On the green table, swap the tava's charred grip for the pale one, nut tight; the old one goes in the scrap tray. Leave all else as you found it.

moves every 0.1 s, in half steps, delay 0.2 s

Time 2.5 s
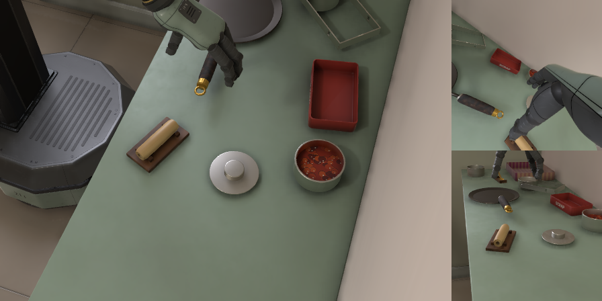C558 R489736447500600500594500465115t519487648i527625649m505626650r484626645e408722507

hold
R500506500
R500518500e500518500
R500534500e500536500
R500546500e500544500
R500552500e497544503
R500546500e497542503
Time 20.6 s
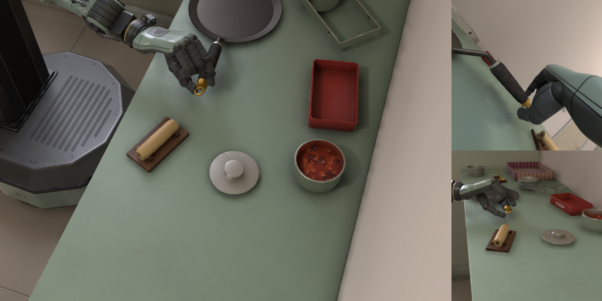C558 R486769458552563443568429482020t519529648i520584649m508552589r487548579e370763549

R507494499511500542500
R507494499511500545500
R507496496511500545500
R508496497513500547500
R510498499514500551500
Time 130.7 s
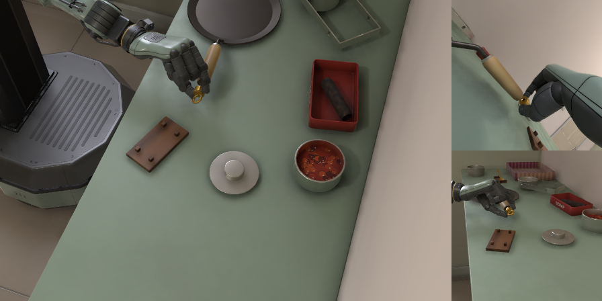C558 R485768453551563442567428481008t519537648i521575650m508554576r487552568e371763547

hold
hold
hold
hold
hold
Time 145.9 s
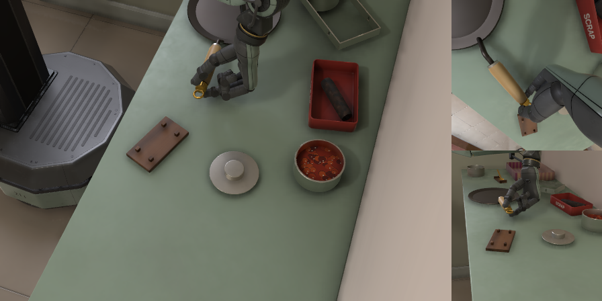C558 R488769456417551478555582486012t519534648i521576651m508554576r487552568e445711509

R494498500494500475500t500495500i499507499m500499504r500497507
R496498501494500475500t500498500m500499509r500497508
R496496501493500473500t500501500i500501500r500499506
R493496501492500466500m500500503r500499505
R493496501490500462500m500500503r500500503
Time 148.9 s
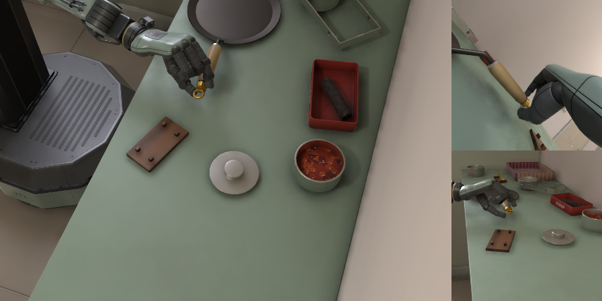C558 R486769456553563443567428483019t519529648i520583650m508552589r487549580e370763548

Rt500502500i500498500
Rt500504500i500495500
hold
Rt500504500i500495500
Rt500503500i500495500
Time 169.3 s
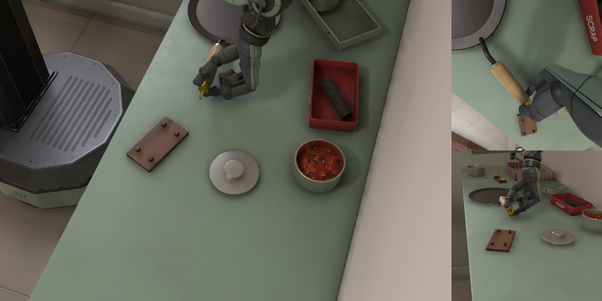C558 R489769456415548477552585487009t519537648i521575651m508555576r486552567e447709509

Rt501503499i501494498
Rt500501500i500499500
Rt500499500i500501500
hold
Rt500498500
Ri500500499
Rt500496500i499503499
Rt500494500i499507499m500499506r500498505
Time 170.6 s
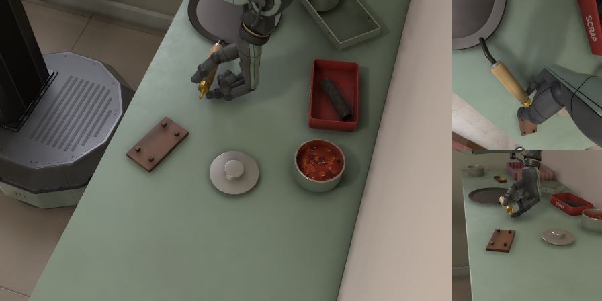C558 R489769456415548477552585487020t519530648i520585650m508554583r486551573e447709509

R500498500499500490500m500500502
R497498500496500482500
R496496501494500477500m500500502r500500501
R494496500494500475500
R494496500494500475500m500499502
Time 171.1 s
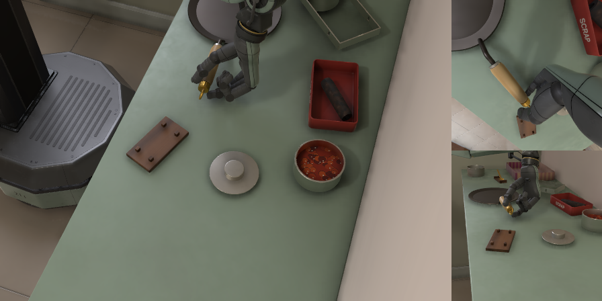C558 R489769456419554476558580486020t519530648i520584650m508553588r487548579e443716510

R494498500494500475500
R496496501493500470500
R494496500492500466500
R493496501490500462500
R490498501490502456500
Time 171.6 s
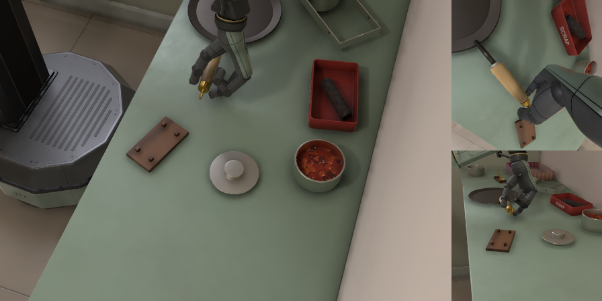C558 R489768456434570473575564482019t519530648i520584650m508552590r487548580e431732514

R490498501489502452500
R490498501487500448500
R487500501486500443500
R487500501486500443500
R489502503487500445500
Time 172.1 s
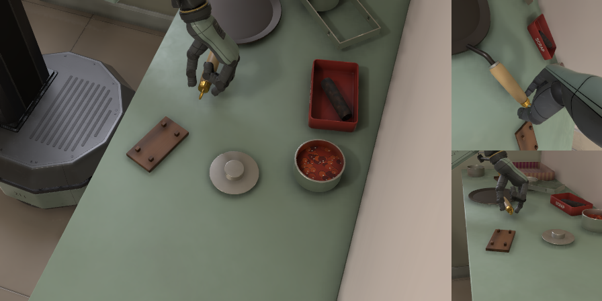C558 R489768456472589463595521476019t519530648i520584650m508552590r487548580e412748522

R490504504487500445500
R490506501487500448500
R492506500489500452500
R493506501487500453500
R493508501487500453500
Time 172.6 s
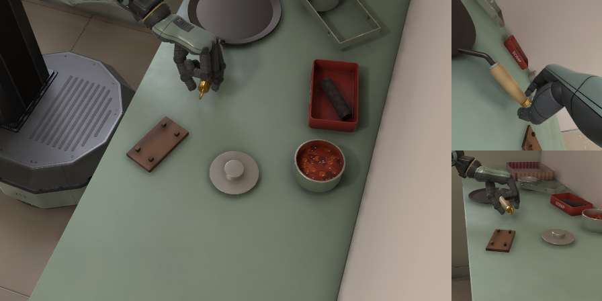C558 R488768457518586452592468477019t519530648i520584650m508552590r487548580e386760536

R493510501489500455500
R494508500492500463500
R496508499494500475500
R499506499
R500504497499500496500
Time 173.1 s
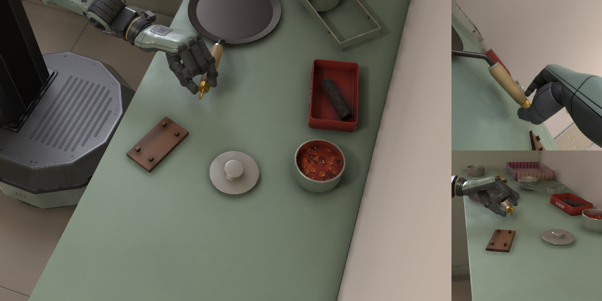C558 R487768457550566444571432483019t519530648i520584650m508552590r487548580e372763547

hold
hold
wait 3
R500502500
hold
hold
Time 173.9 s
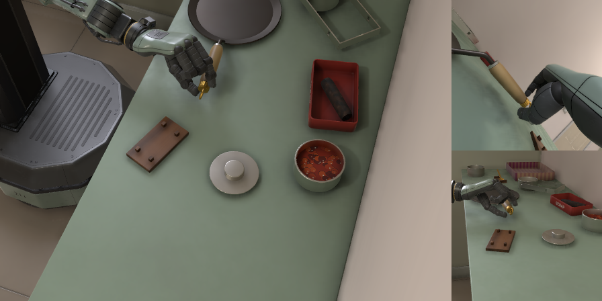C558 R487768456553563443567428484019t519530648i520584650m508552590r487548580e371763548

hold
R503500500t500502500i500498500
Rt500504500i500496500
R503500500
Rt500503500i500496500
Rt500503500i500496500
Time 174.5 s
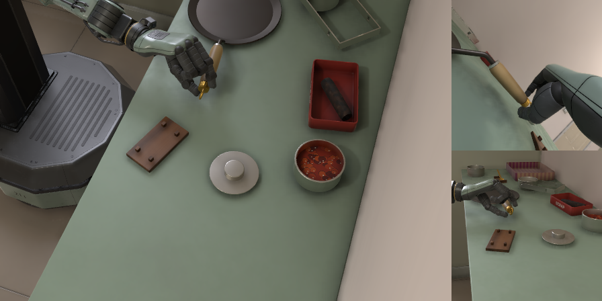C558 R487769456553563443567428484015t519532648i520581650m508552590r487548580e371763547

R500500500501498501500i500496500
R501498501503498508500t500503500i500496500
R503496500503500517500t500503500i500496500
R506496500506500528500t500499500i500499500
R507496499510500538500t501506498i501494498m500500498r500500499
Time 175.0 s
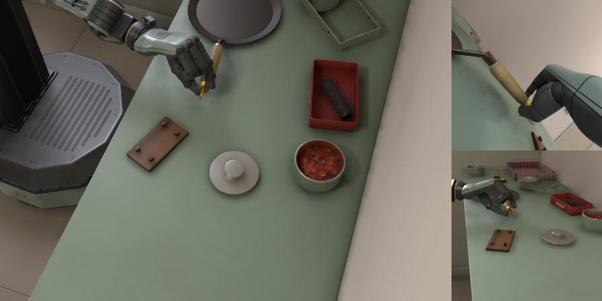C558 R488769457551566444571431483010t519535649i521576650m508552590r487548580e371763547

R508496497511500545500t501512496i502488496m500499496r500500496
R508496497510500547500t502516495i503485495
R507496499511502548500t501515496i502486496m500500496r500500496
R507496499513502550500m500500496r500500497
R510496499513500552500m500500496r500500497
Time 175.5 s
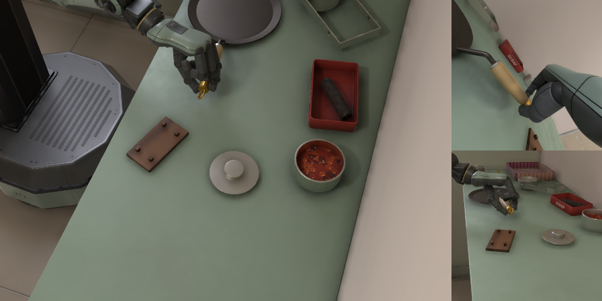C558 R488769456522584451591464479007t520537648i522574650m508551586r487548576e382761538

R511498497513500552500m500500496r500501497
R511500497511500554500
R510500499513500555500m500500496r500501497
R510500499514500554500
R510502499513500552500t502514496m500501497r500501497
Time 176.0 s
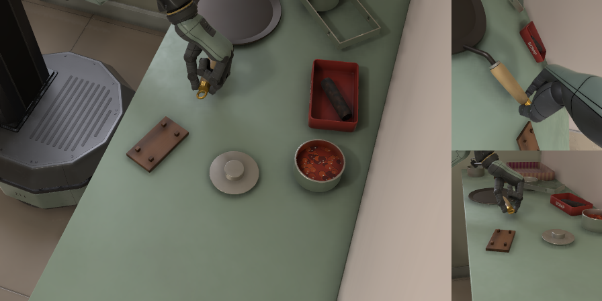C558 R489769456478589461596514476007t519537648i521574650m508552580r487549571e406752525

R510502499513500550500
R508502500511500545500
R508504500508498540500m500502499r500502499
R506504500508498534500
R504502501507500530500
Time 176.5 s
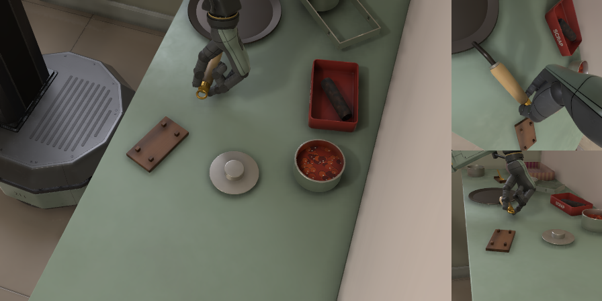C558 R489769456441575471581555480008t519537648i521575650m508553577r487550568e428735515

R506502500506500525500
R506504500506500523500
R503502500506500523500
R503502500504500521500
R503502500504500516500
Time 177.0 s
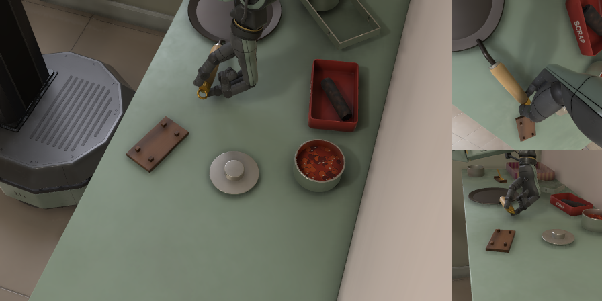C558 R490769456422557475562577485008t519537648i521575650m508554576r487552567e441719511

R501500501503500508500
hold
hold
hold
R500500500
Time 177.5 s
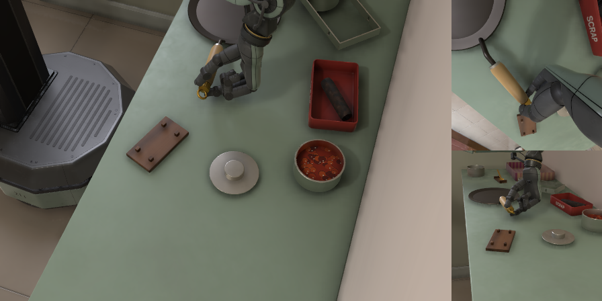C558 R490769456415547477551585487008t519537648i521575650m508554576r487552567e448706508

Rt502509498i502489497
Rt500503499i500497499
Rt500499500i500501500
hold
R500500500500498497500t500499500i500501500
R499498499499498490500
R497498500496500484500t500497500i499503500
R497496500494502480500t500494500i499506500m500500502r500498504
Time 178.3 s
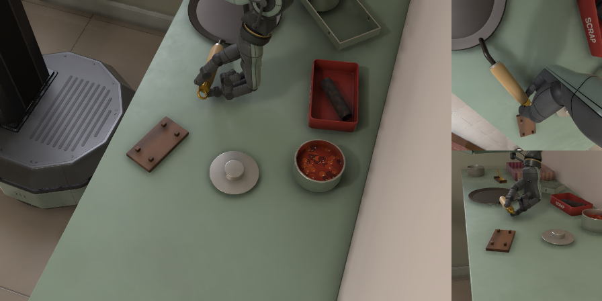C558 R490769456416549477552585488011t519535648i521577650m508555576r487552567e448708508

R496496501494500477500m500498508r500499506
R494496500494500475500t501497501m500499505r500499506
R494498500494500475500m500499507r500499506
R494496500494500472500m499501505r500498505
R494496500493502467500r500498505
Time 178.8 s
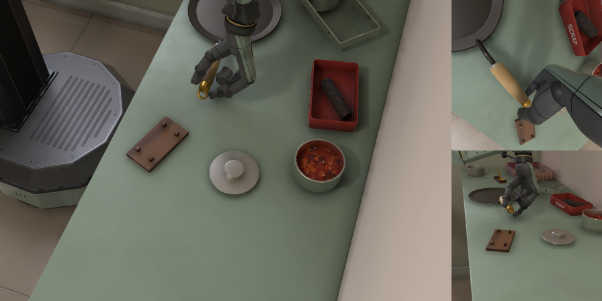C558 R490769456429565473570570483020t519529648i520583650m508553582r487550574e437724512

R493496501492502463500m500500503r500499503
R493496501490500459500m500500502
R490498501489500455500m500500502
R490498501489500449500m500500502
R490500501487500445500
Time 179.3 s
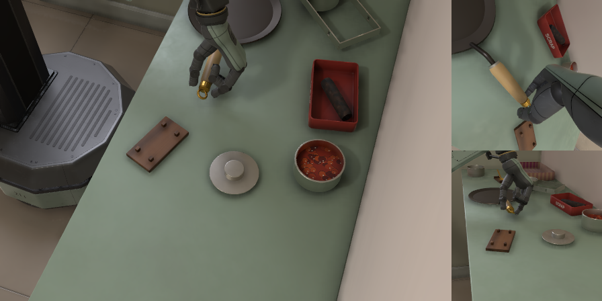C558 R489768456455583467589539479020t520529649i520583650m508553588r487548580e423740517

R487500501487500442500
R489502503487500442500
R489502503486500443500
R490504501487500448500
R492506500489500452500
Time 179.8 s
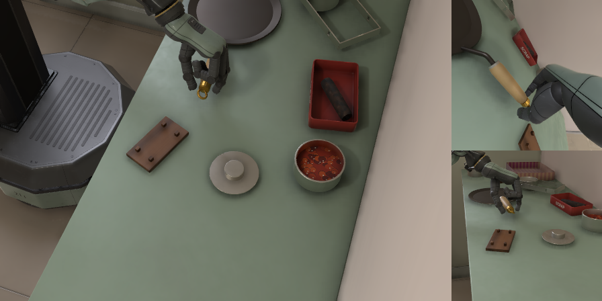C558 R488768456502590456596486477020t520529649i520583650m508553589r487548580e398756528

R492506500489500452500
R493508501489500452500
R493508501489500455500
R493508501492500460500
R496508499493500470500
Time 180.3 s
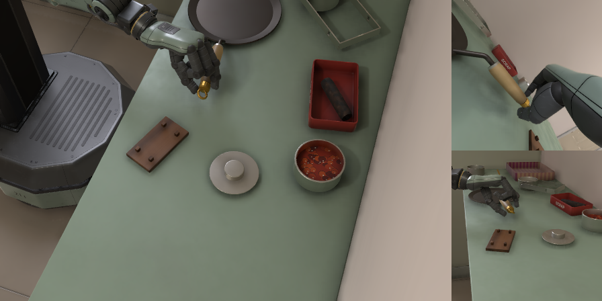C558 R488768457540575447580443481020t520529649i520583650m508553589r487548580e377762542

R499508499496502482500
R499506499497502492500
hold
hold
hold
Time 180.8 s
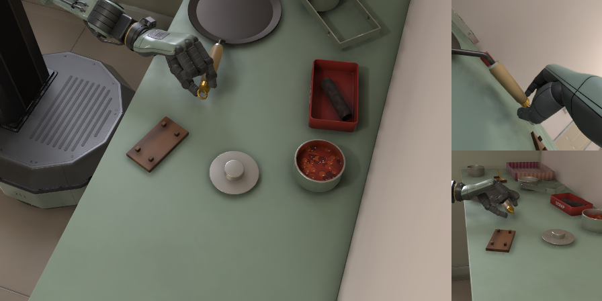C558 R487769456554563443567428484020t520529649i520583650m508553589r487548580e371763548

R503500500t500504500i500496500
R504500499501498501500t500506500i501494500
Ri501494500
Rt500505500i501494500
Rt500499500i500494500
Ri500494500
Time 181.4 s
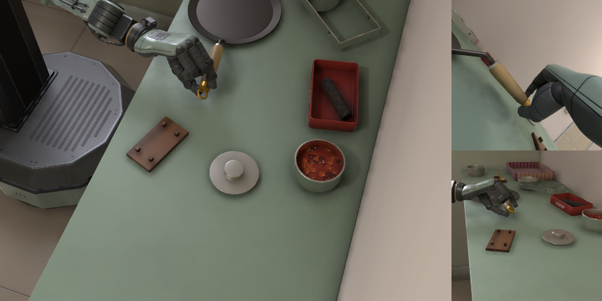C558 R488769456554563444568428484013t520534649i521579650m508553589r487548580e371763547

R501498501501500507500t500505499i500496499
R503498500503500517500t501512498i502491497m500500497r500500497
R506498500507500530500m500500496r500500496
R507496499508500540500
R507496499510500544500t500510497i501490497m500500496r500500497
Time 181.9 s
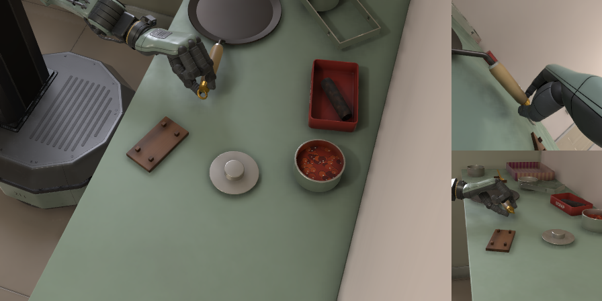C558 R488769456550567445572433483009t520536649i521574650m508553589r487548579e372763546

R508496497510500547500t500511496i501489496m500500496r500500497
R510496499511500548500t501513496i502486495m500500496r500500497
R510496499513500550500t501516495i502485495m500500496r500501497
R510498499513500552500m500500496r500501497
R510498499511500554500t501517495m500500497r500501497
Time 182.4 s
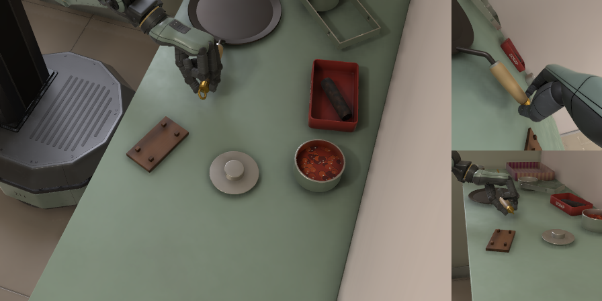C558 R489769456518586452592468478008t520536648i521573650m508553582r487548573e386760535

R510498499511500554500m500500497r500501497
R510500499514500554500
R510502499514500554500
R510502499513500552500m500501499r500502499
R510502499511500548500
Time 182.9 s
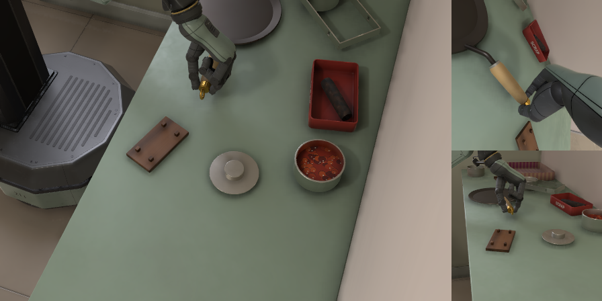C558 R489769456473589463596519477008t520536648i521573650m508553577r487550568e411749522

R508502500510500544500
R508502500508500540500
R507504499508500534500
R506502500507500530500
R506502500506498525500
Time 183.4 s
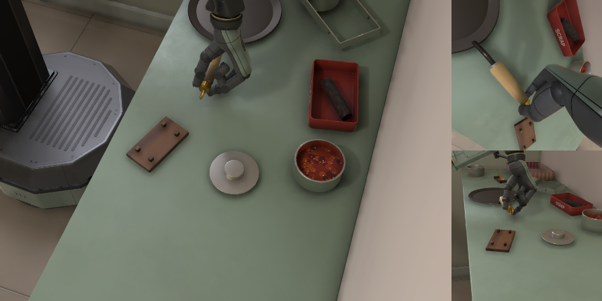C558 R490769456436572472577561481008t520537648i521574650m508554576r487552567e432731514

R506502500506498523500
R503502500506500523500
R503502500504500521500
R503502500503500517500
R501500501503500508500
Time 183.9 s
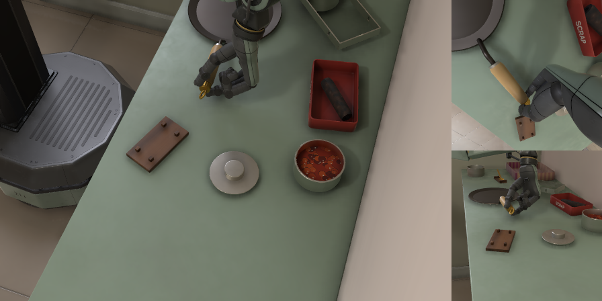C558 R490769456420554476558580486008t520537648i521574650m508554576r487552567e443715510

hold
hold
hold
hold
Rt501508498i501492498
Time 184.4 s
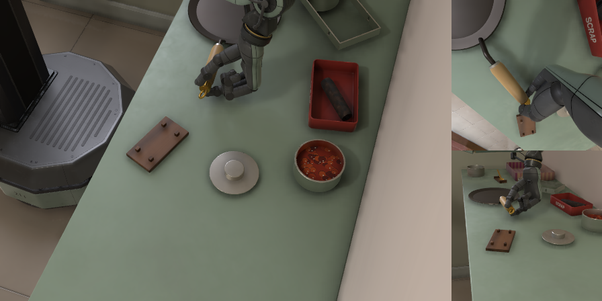C558 R490769456415548477552585488008t519537648i521574650m508554576r487552567e448707508

Rt500501500i500500501
Rt500499500i500501500
hold
R499500499499500493500t500499500i500500499
R499498499497500486500t500499500
R497496500494500480500t500495500i499505500m500500501r500500501
R496496501494500477500t500493500i499507500m500501504r500498505
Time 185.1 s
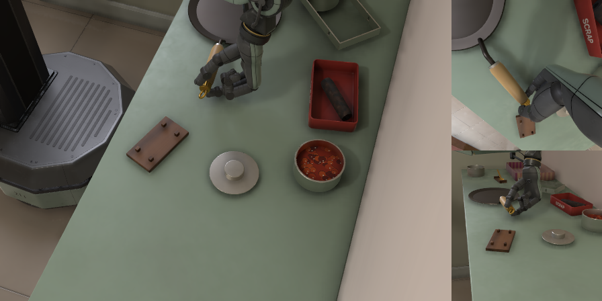C558 R490769456417551476555583487011t519535649i521576650m508554576r487552567e447709509

R494498500494500475500t500495500m500498508r500499506
R494496500494500475500t500498500m500496507r500499506
R494496500494500475500m500499507r500499506
R494496500493500470500m499501506r500498505
R494498503492500463500r500498504
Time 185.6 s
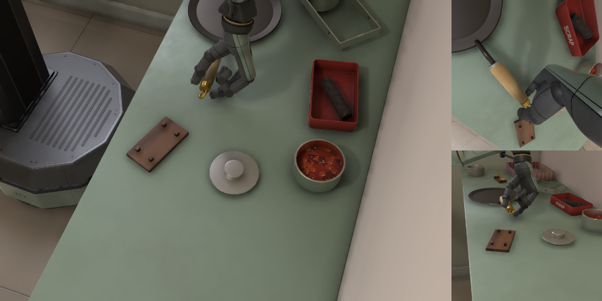C558 R490769456430566473571568484020t519529648i520583650m508552583r487551574e436726513

R493496501492500460500r500499502
R492496500490500456500m500500501
R490498501489502452500
R489500503487502448500
R487500501487500442500
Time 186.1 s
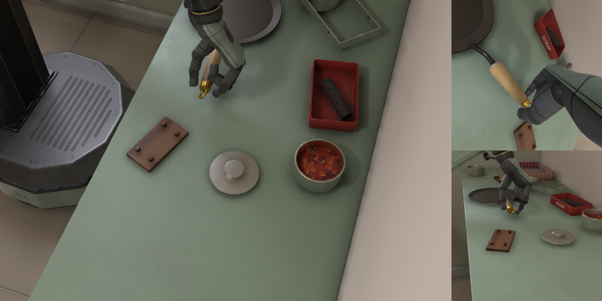C558 R490768456457584467590538479020t519529648i520584650m508553589r487548579e420742518

R487500501487500442500
R487502501486500443500
R490504501486500446500
R492506503489500449500
R493506501489500452500
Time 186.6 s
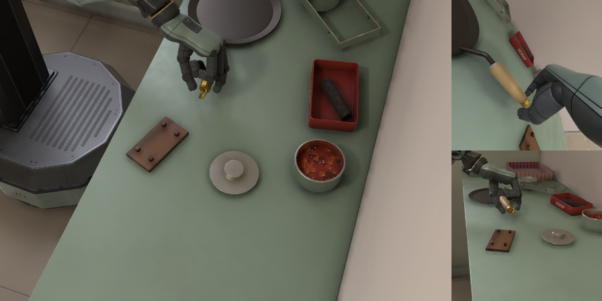C558 R488768456508589454595479477020t519529648i520584650m508552589r487548579e394757531

R493508501490500453500
R493508501490498453500
R493508501489500458500
R493508499493502467500
R496508499496500479500
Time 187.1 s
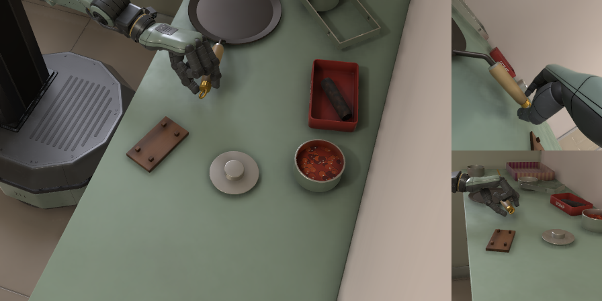C558 R488768457545572446577439482020t519529648i520584650m508552589r487548579e375762544

R500506497497500489500
hold
hold
hold
R501500501t500502500i500497500
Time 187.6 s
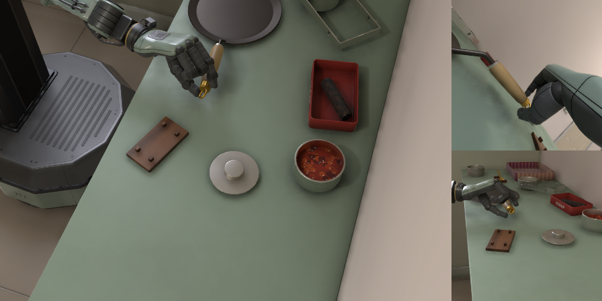C558 R488769456554563444567428484020t519529648i520584650m508552589r487548579e371763547

Rt500505500i500495500
Ri500495500
Rt500504500i500494500
Rt500504500i501494500
R503500500500498503500i501494500
R504500501500498508500t500501500i500497499
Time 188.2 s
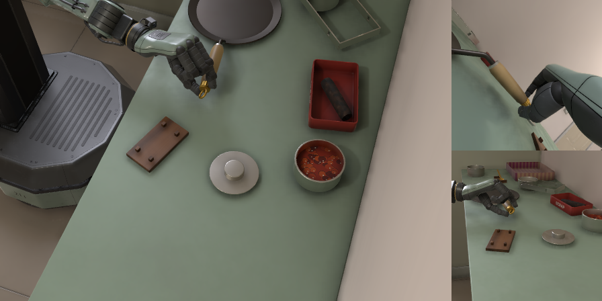C558 R488769456554563444567428484012t519534649i520577650m508552589r487548579e371763547

R503498500503500517500t501508498i501491497m500500498r500500498
R506496500507500530500t502514496i502486495m500500496r500500496
R507496499510500538500t502516495i502485495
R507494499510500544500t502517495i502485495m500500496r500500496
R507494499510500547500m500500496r500500497
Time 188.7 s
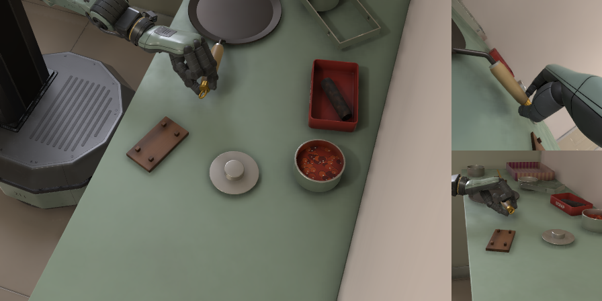C558 R488769456545571446577438483009t519535648i521574650m508553587r487548577e374763544

R508496497511500548500t502516496m500500496r500500497
R510496499513502550500m500500496r500501497
R510496499511500551500
R510498499511500554500i502486496m500500497r500501497
R510500499513500555500m500500497r500501497
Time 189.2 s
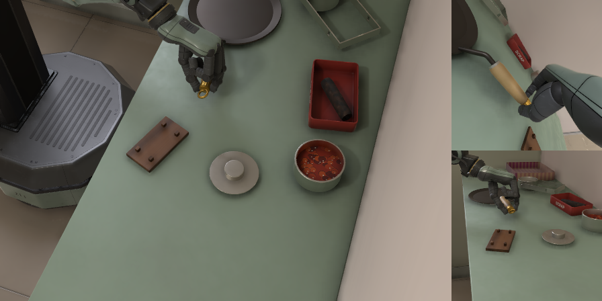C558 R489769456510588454595478478008t520536648i521573649m508553581r487549572e391758532

R510500499513500555500
R510502499513500552500m500501498r500502498
R510502499511500551500
R510502499511500548500
R508504500510500544500
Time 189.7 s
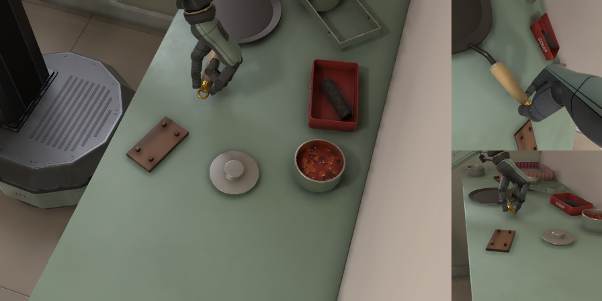C558 R490769456460585466592534479009t520536648i521573650m508554577r487551568e416745520

R507504499508500540500
R507504499508500537500
R506502500507500530500
R506502500506500525500
R503502500504500524500
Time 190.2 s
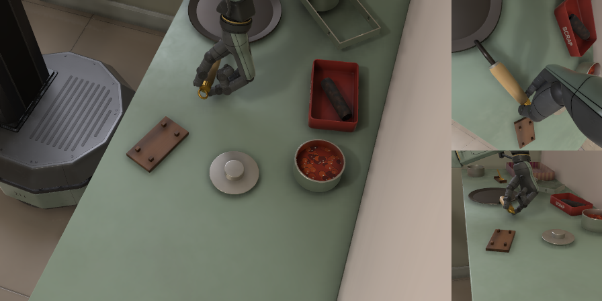C558 R490769456432567472573567483009t520536649i521573650m508554576r487552567e435728513

R503502500506500523500
R506502500506500520500
R503502500504500516500
R501500501503498508500
hold
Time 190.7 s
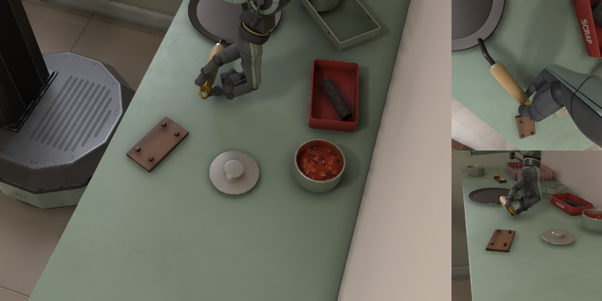C558 R491769456417550476553584488009t520536648i521574650m508554576r487552567e446711509

R500498500499500499500
hold
R500500500
hold
Rt501512497i502489497
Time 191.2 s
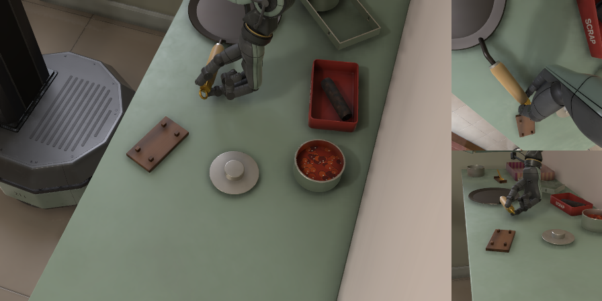C558 R490769456416548476552585488008t520536648i521574650m508554576r487552567e448707508

Rt500504499i500496499
Rt500499500i500501500
hold
Ri500501500
R499500501t500499500
Rt500497500i499503500
Rt500493500i499507500m500499503r500499503
Rt500495500m500498505r500499506
Rt500498500m500499509r500499506
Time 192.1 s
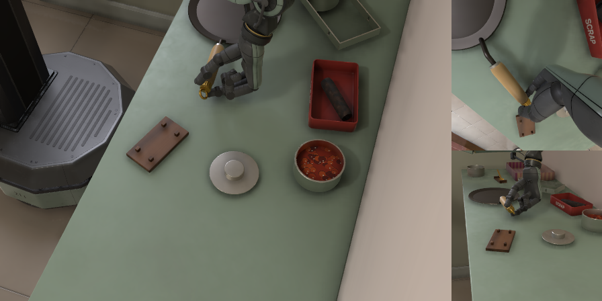C558 R490769456416548476552585488013t519534649i521577650m508554576r487552567e448707509

Rr500499507
Rm500501505r500499506
Rm500500503r500498505
Rm500500503
hold
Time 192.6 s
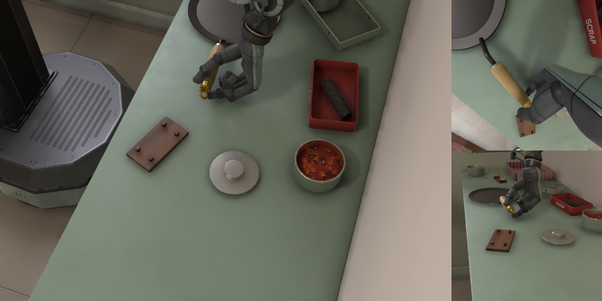C558 R490769456416548476552585488020t519529649i520584650m508552586r487550577e448707509

R500498500499500493500m500500502
R499496499497500486500
R497496500496500482500
R496496501494500477500
R496498501494500475500
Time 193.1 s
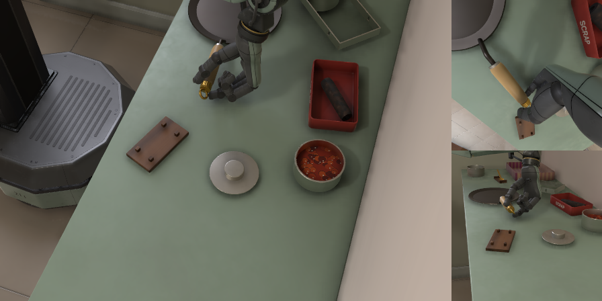C558 R491769456419554475558581487020t519529649i520584650m508552589r487548579e445713510

R494498500494500475500
R494496500494500475500
R494496500493502470500
R494496500493502465500
R493496501492500460500
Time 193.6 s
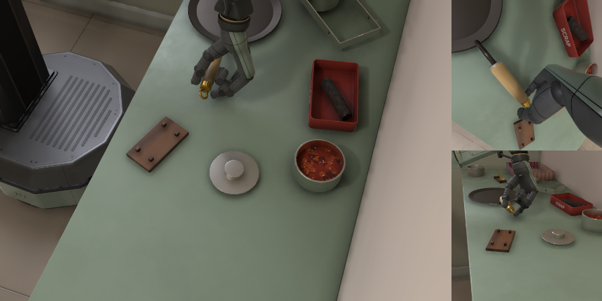C558 R490769456433569472574565483020t519529649i520584650m508552589r487548579e434729514

R490496501490500456500
R490498501490500450500
R490498501487500445500
R487500501487500442500
R487502501487500442500
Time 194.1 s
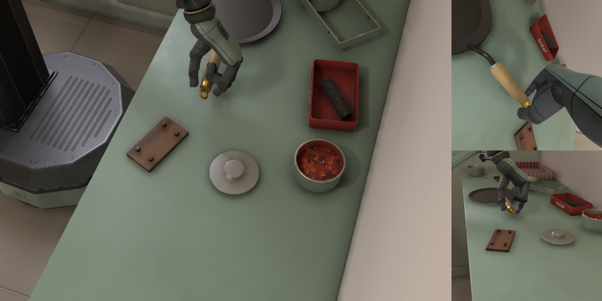C558 R490768456470588464595523478020t519529649i520584650m508552589r487548579e416745520

R487502501487500445500
R490504501489500446500
R493506501489500449500
R493506501489500452500
R493506501489500452500
